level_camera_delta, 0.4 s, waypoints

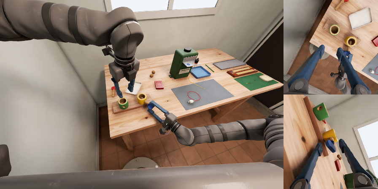R 64 517 337, -66 4 75, 15 -97 19, 56. L -77 326 301, -13 99 11, 76 3 65, 42. Camera 573, 0 76 65, 100 0 0

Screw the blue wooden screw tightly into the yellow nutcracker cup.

R500500500518499479447 L500500500500500500500
